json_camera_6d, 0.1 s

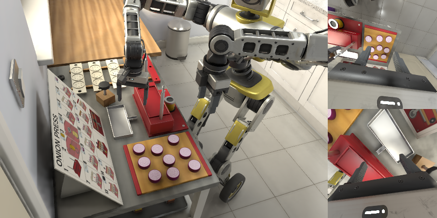R -126 -37 1076, -9 82 57, -99 -15 7, 92. L 130 -22 822, -7 74 67, 33 66 -68, 62. Base. Camera 801, 6 -74 -67
{"right": {"position": [-0.126, -0.037, 1.076], "rotation": [-0.145, 0.554, -0.820, -0.986, -0.154, 0.071], "gripper": 0.092}, "left": {"position": [0.130, -0.022, 0.822], "rotation": [0.943, -0.172, 0.284, 0.325, 0.655, -0.682], "gripper": 0.062}, "base": [0.000, 0.000, 0.000]}

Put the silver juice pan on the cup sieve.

{"right": {"position": [-0.163, -0.028, 1.069], "rotation": [0.152, 0.633, -0.759, -0.987, 0.050, -0.156], "gripper": 0.092}, "left": {"position": [0.130, -0.022, 0.822], "rotation": [0.943, -0.173, 0.284, 0.325, 0.656, -0.681], "gripper": 0.062}, "base": [0.000, 0.000, 0.000]}
